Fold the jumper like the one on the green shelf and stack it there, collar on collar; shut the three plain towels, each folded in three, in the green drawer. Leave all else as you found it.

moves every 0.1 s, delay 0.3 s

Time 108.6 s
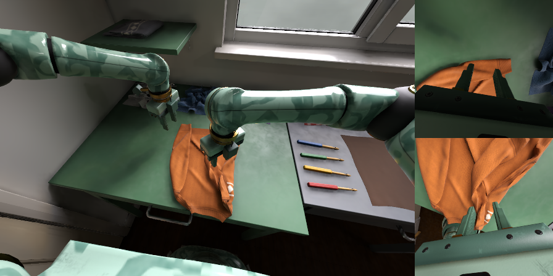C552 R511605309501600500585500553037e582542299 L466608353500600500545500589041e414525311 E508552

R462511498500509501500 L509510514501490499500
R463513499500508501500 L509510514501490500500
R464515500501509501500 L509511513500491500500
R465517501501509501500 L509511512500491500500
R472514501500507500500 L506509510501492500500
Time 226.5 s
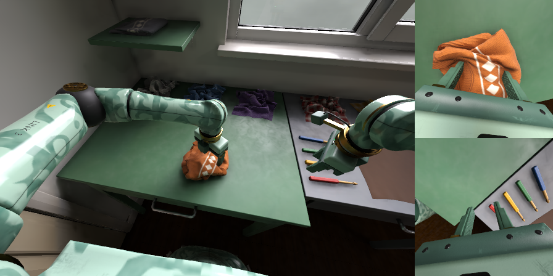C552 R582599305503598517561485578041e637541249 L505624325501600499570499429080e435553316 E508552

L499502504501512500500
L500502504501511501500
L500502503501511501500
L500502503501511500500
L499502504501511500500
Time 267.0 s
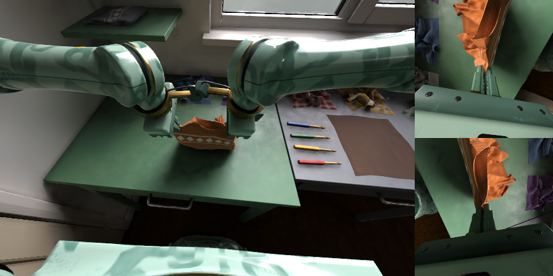C554 R519582316495595531503469595004e594528301 L480584319509595531494531405004e403530302 E503555

R500514484495499500500 L500513486496501500500e500511501
R500513484496499501500 L500512486496501500500e500512501
R499513484496500501500 L499512485496500500500
R499513485496500500500 L499513485496500500500
R499514485497500500500 L499513485496500500500
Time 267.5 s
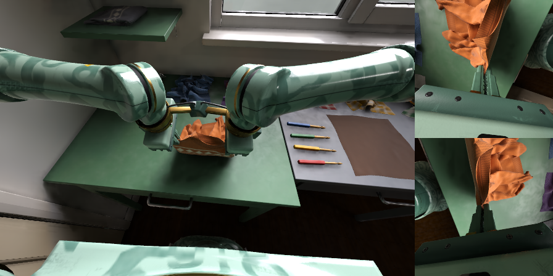C554 R518589308494597523503477597003e593531301 L480591311508597523493523403004e403534302 E503555

R499514485497500500500 L499514486497500501500
R500514485497500500500 L499514486497500501500
R500514485496499500500 L499514485497501500500
R499514485496499500500 L499514485497501500500
R499514486497500500500 L499514485497500500500
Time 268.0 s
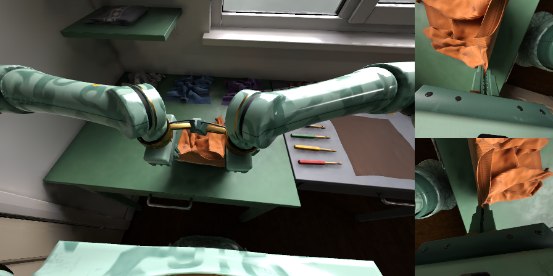C554 R518596299494598517503483598003e592536302 L479598304508598516493517402004e404538303 E503555

R499512488497500500500 L500511487497500500500
R500508491 L500508491
R500503495 L499504495499500500500
hold
hold
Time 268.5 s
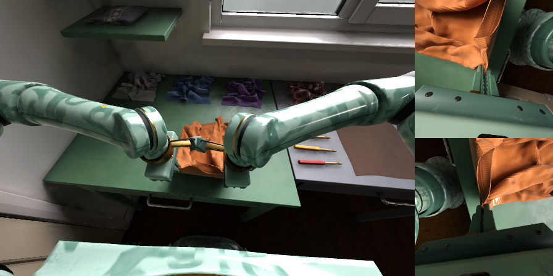C554 R517604292493599511503489599003e591541302 L479605296508599511492511401004e404544302 E503555

L500500500
hold
R500499501 L500498501
R500494504501500500500e502500499 L500494503501501500500
R501488508502500500500 L501489507502501501500
R501483512503499499500 L501483511503502501500
R501479516503499499500 L501479514504502500500
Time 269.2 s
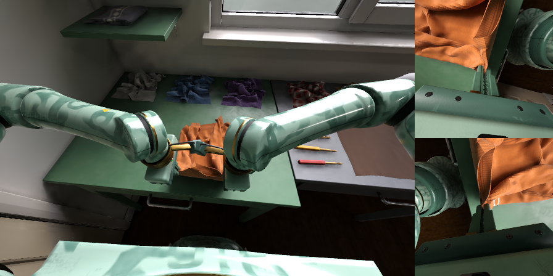C554 R517605291493599511502489599003e591542302 L479606295508599510492510401004e404544302 E503555

R501477518504499499500 L500478516505502500500
R501477518504499500500 L501478516505502501500
R501477518504499500500 L501477516504502501500
R502478518504499499500 L501478516504503500500
R501478518504499499500 L501478516504503500500
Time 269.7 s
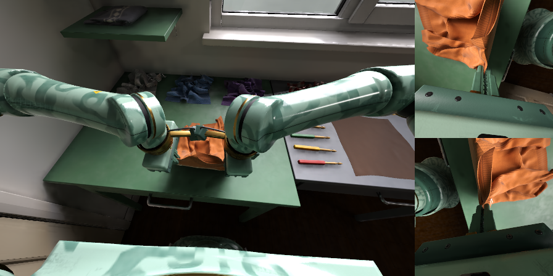C554 R518596299494599516501484599003e592536302 L479598302508598516489517402004e404538303 E503555

R501477518504499499500 L501478517505502501500
R502477518505499499500 L501478517505501501500
R502477518505500500500 L501477518505501500500
R501478519505500500500 L501477517505501500500
R501477519506500499500 L501477518506500500500
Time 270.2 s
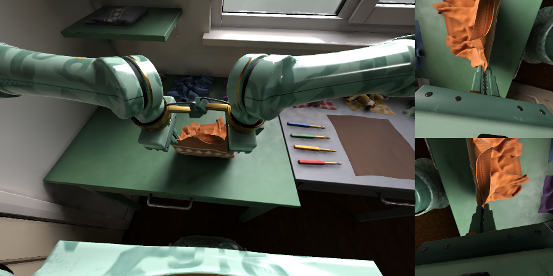C554 R518584309495597523499477597003e594528301 L480586311508597523484524404004e404530302 E503555

R501477518506500499500e498491499 L501477518506500500500
R501477518506501500500 L501477518506500499500
R501477519506501500500 L501477518506499499500
R501476519507500500500 L501476519506499500500
R502477518506500499500 L501477518506500500500
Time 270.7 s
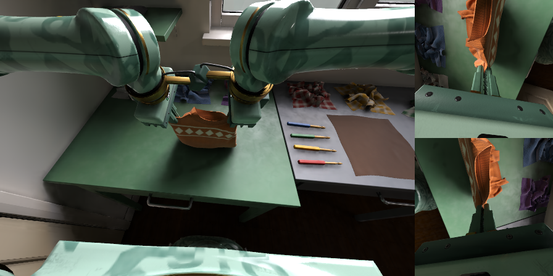C554 R519572319495595532498468595003e594521299 L480574321508594532483533407004e404523302 E503555

R502477519506501499500 L501478519506500500500e502495500
R501478519506501500500 L500478520506499500500e503497501
R501478520507500500500 L501478520506499500500
R502479520507500499500 L501478520506500500500
R502479520506501499500 L502479520506500499500
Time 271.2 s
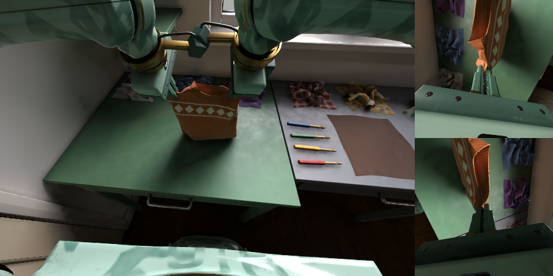C554 R519558331496590543499457590003e593515298 L481560333508590543484544411004e406519301 E503555

R501479521506501500500 L501480521507499499500
R501480522507500500500 L501480521507499500500
R502480522507500500500 L501479522507500500500
R502478522507501500500 L502478523507500499500
R501478523507501499500 L501479523507499499500
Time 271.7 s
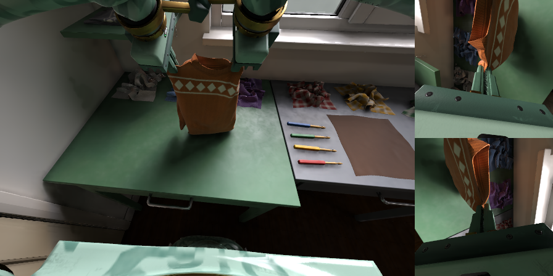C554 R520548341497586551500449586003e592513298 L482551343509585551486552416004e407517302 E503555

R501479524507500499500 L501479523507499500500
R502481524508500500500 L501480524507500500500
R502484524508501500500 L502483524507500499500
R502487525507501500500e493508505 L501487525507499499500
R502490526507501499500 L501490526507499500500
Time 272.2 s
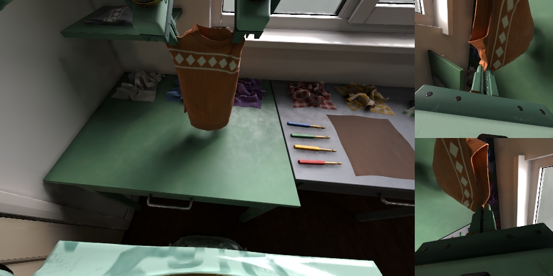C554 R521537354498579561499439579003e589512299 L482540356508579561486562423004e411515303 E503555

R502495526507500499500 L502495526507499500500
R502498526507500500500 L502499526507500499500
R502501527507501500500 L501502527506500499500
R501504526506501500500 L501504526505499499500
R501505521505500500500 L501505521505499500500
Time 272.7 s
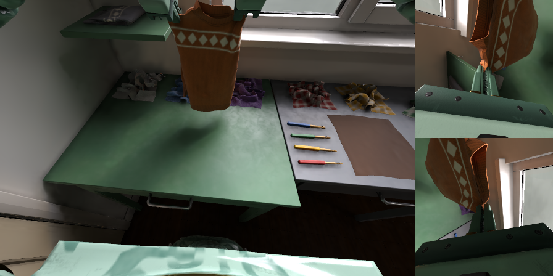C555 R521532368499571570500430571003e585515301 L483533370508571570487570430004e416517305 E503555

R501505514504500500500 L501505514504500500500
R501502506 L500502506
hold
hold
hold
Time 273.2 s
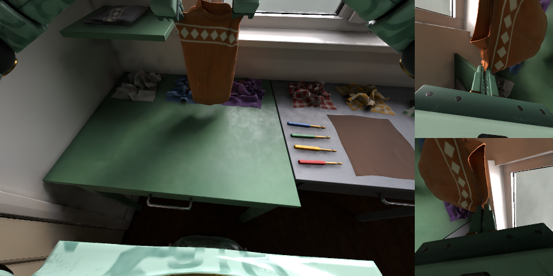C555 R522534380499565576500424565003e582520303 L484535382508565576488576436004e419522308 E503555

hold
R500499500 L500499500
R499499502 L500499502 B498500500
R499499504 L500499504 B495499500
R499499506 L499499506 B493499500
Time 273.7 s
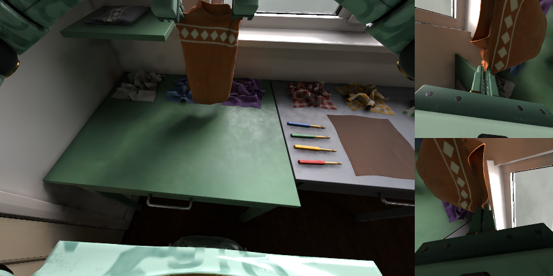C555 R522534381499564576500424564003e582521303 L484536383508564576488576437004e419523308 E503555

R500498508 L500498508 B490499500
R499499511 L499499511 B488498500
R499499512 L498499512 B487498500
R500498513 L499498513 B486498500
R499499514 L498499513 B485498500
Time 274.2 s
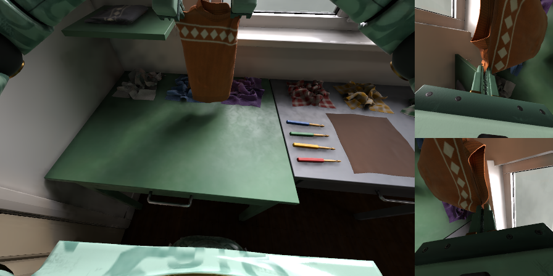C555 R522534384499565576500424565003e579521304 L484536386508565576488576436004e421523308 E503555

R498499514 L498499513 B485498500
R498498513 L499499513 B486498500
R499499512 L499499513 B487498500
R500499511 L499500511 B488498500
R500499509 L499499509 B489498500
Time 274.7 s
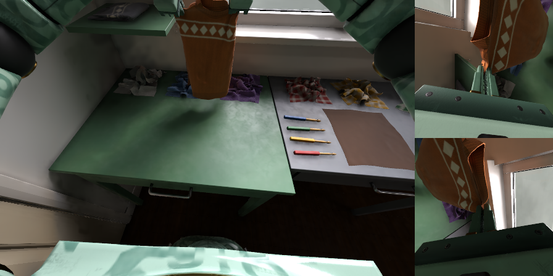C554 R521534392499565576500424565003e574521305 L483536394508565576488576436004e424524310 E503555

R499499507 L499499507 B491499500
R500499505 L499499504 B494499500
L499500503
hold
hold
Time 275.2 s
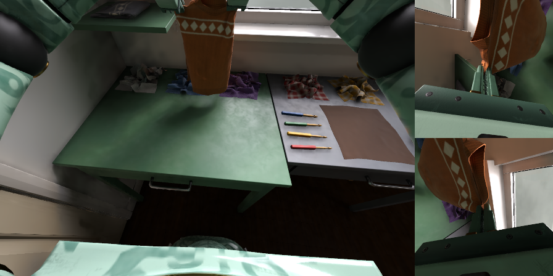C554 R520534398499565576500424565003e568521306 L482536400508564576488576437004e428524311 E503555

hold
hold
hold
L500499499
hold
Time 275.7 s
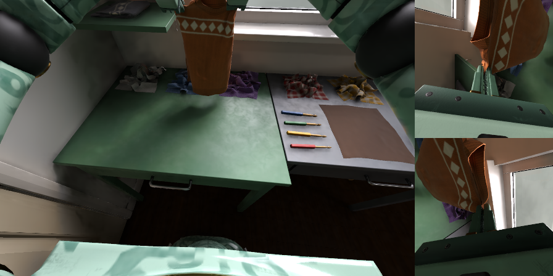C555 R520534398499564576500424564003e568521305 L482536400508564576488577437004e429524311 E503555

hold
R500499499 L500499499
R500500499 L500500499
R500504499 L500503499
R500508499 L500507499500499499500
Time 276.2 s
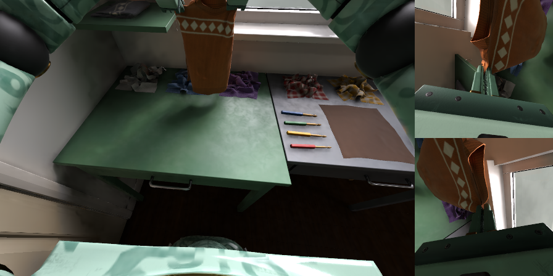C555 R520534398499564576500424564003e568521305 L482536400508564576488577437004e429524311 E503555

R500513497500501501500 L500511497500498498500
R500516495 L499513495500498498500
R500514491 L498513491499499499500
R499512487499500500500 L499512487
R499510482498500500500 L499509482498500500500
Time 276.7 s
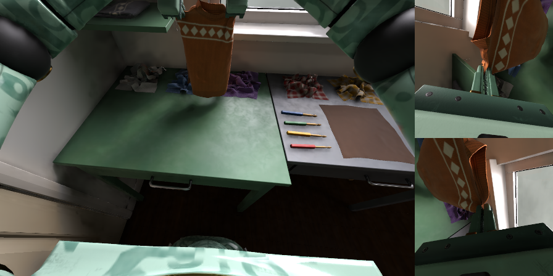C555 R520539397499565576501424565003e569523306 L482540400508564576491577437004e428526311 E503555

R499509479498500500500 L498509479
R499509479498500500500 L498509479498500500500
R499510480497500500500 L499510480497501500500
R499511481497500500500 L499510481
R499511481497500500500 L499510482498500500500
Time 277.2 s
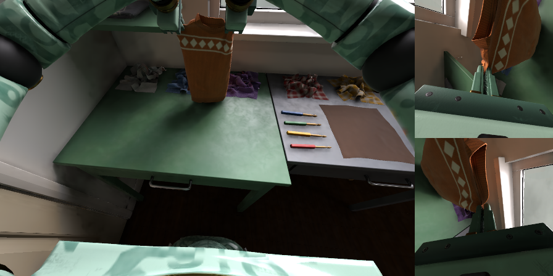C554 R520545389499566575502425566003e576527306 L481546391508566575491575435004e422529310 E503555

R499510481 L499510482497500500500
R499510481498500500500 L499511481497500501500
R499511481497500500500 L499511481497500501500
R499511482497500500500 L499511482497500500500
R499511482497500500500 L499511483497500500500
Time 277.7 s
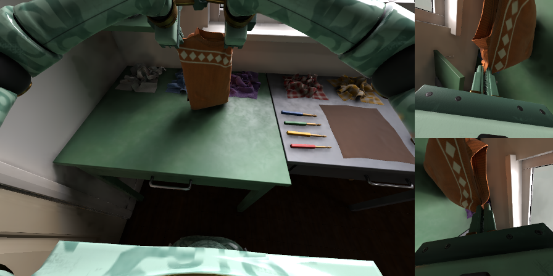C555 R519552378499569572502428569003e582530305 L481553380509570571491572431004e415532308 E503555

R499512482 L499511483
R499512483498500500500 L499512483498500500500
R499512483498500500500e506500498 L499513483498500500500
R499513483498500500500 L499513484498500500500
R499513483498500500500 L499513484498500501500
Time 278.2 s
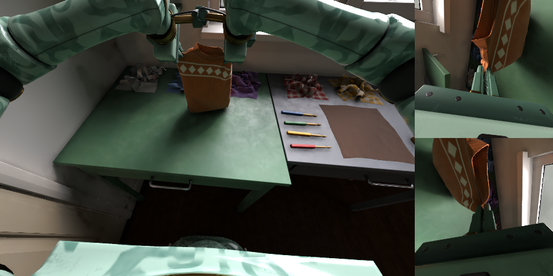C555 R519558369498572569502431572003e586532304 L480559371509572568491569428004e411534306 E503555

R499514483498500500500 L499513484498500501500
R499513484498500500500 L499513484498500500500
R499513484 L499513484
R499514484498500500500 L499514484498500500500
R499514484 L499514484
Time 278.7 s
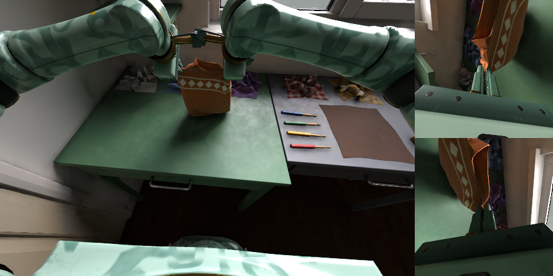C555 R518565361498575567502433575003e588533303 L480566364508574566490567426004e408536305 E503555

R499514484498500500500 L499514485498500501500
R499513484498500500500 L499513485
R499514484498500499500 L499513484498500500500
R499514484498500499500 L499514484
R499514484 L499514485498500500500
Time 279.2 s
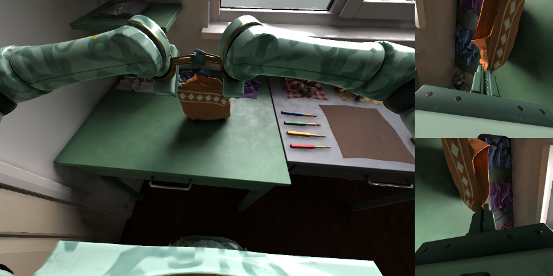C555 R518573352498576564502436577003e590536303 L480574355508576564490564424004e406539304 E503555

R500514484498500500500 L499514485
R500514484 L499514485498501500500
R499514485498500500500 L499514485
R499514485 L499514485498500501500
R499514485498500500500 L499515485
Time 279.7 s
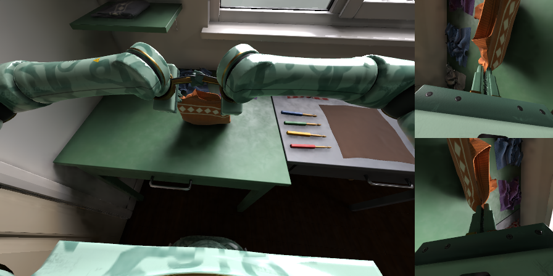C554 R517580344498578562501438578003e591538302 L479582347509578562490562422004e403542302 E503555

R499514484 L500514485499500500500
R499515484498500500500 L499514485499500500500
R499515484 L499515485498500500500
R499515485498500500500 L499515485498500500500
R499515485 L499515485498500500500
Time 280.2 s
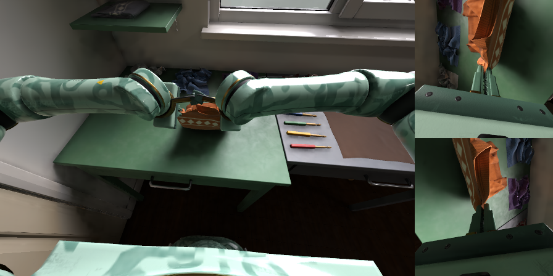C555 R517588336498580560501440580003e591542302 L479589339509580560489560421004e402546301 E503555

R499514485498500500500 L499514485
R499514485 L499514485499500500500
R499514484499500500500 L499515485498500501500e500505500
R499515484499500500500 L499514485e501505500
R500514485498500500500 L500514485499500500500e500507499
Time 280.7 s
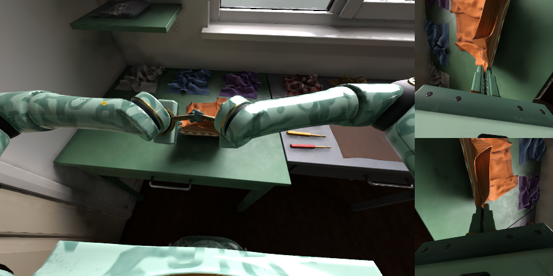C554 R516597327498582557502443582003e590546302 L478598331509582557490558419004e401551300 E503555

R499515484 L500515485498500500500
R499515485498500500500 L499515485
R499514486 L499514486499500500500
R499515485499500500500 L499515486499500500500
R499515485499500500500 L499515486499500500500
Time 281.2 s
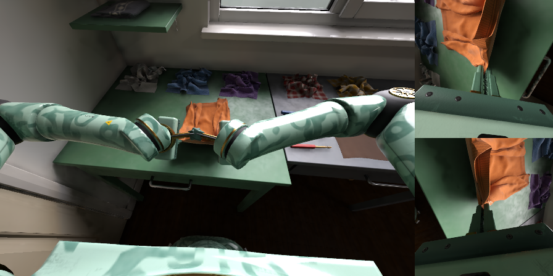C554 R516605320497583556502444583003e589550302 L478606323509583555489556418004e402554299 E503555

R500515485498500500500 L499515486498500500500
R500516486 L499515487
R499516487 L499516487
R499516487 L499516487
R500513490 L500513490
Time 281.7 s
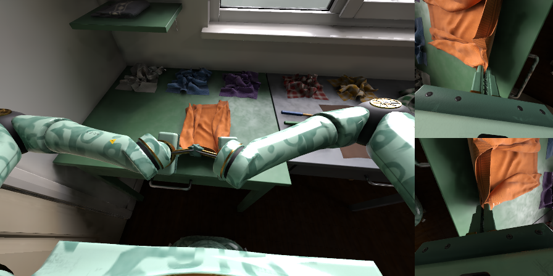C554 R516614311497584554502446584003e586557301 L477615315509584553489554416004e402561297 E503555

R500510493 L500510493
R500505496 L500505496
hold
hold
R500500499
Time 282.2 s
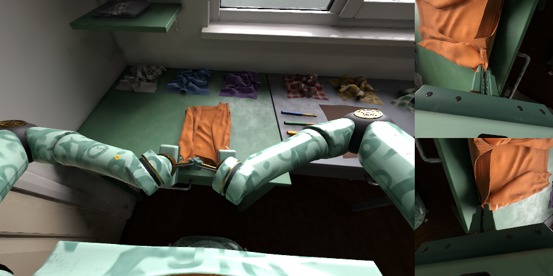C554 R515620307497584554502446584003e585562300 L477621311509584553489554416004e402565295 E503555

hold
L500500500
R500501500 L500501500
R500502500500501501500 L499502500501499500500
R501503499501501501500 L499502500501499499500
R501504499501501501500 L500502500501499499500
R500504499501501501500 L500502500501498499500
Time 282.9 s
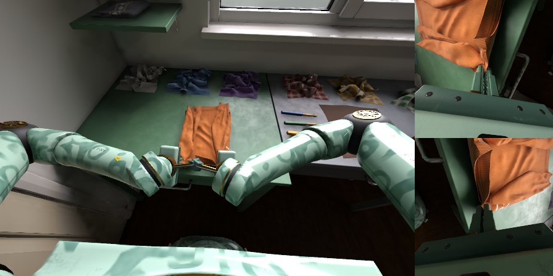C554 R515620307497584554502446584003e585562300 L477621311509584553489554416004e402566295 E503555

R500503500501501500500 L500502500
R500502500501501500500 L499501500501499500500
hold
hold
hold
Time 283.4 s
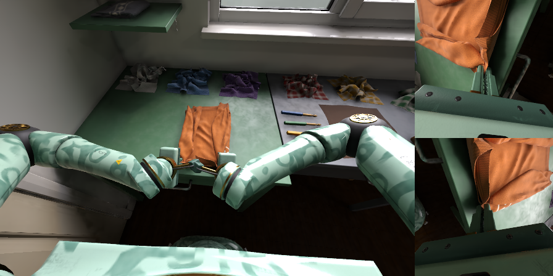C554 R515622307497583556504445583003e585564299 L477623311509583555492555417004e402567294 E503555

L500500500
R501500499500500500510 L500499500500500500507
R501499499500500500508 L500498499
R500497499500500500508 L500497498500500500511
R500496499 L500496498
hold
